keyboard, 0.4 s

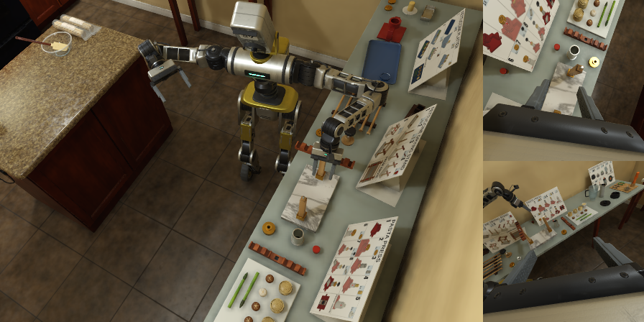R -365 1059 1007, 51 49 -70, -81 2 -58, 110. L 197 1248 703, -14 91 -40, -94 1 35, 55. Base. Camera 1572, -8 84 53, 100 10 0

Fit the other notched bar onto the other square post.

L> d1 B 40 0 -0.1
